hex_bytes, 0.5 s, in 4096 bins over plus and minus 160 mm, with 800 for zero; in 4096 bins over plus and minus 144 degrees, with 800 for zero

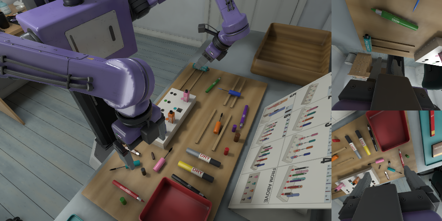R -81 422 259, 0 100 0, -67 0 -74, 94. L 107 504 707, -49 83 28, -51 -1 -86, 30. Base. Camera 610, -6 74 67, 100 7 0

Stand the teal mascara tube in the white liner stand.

80080080080080080000089E5A28CA7FE7707FBAF1800800800
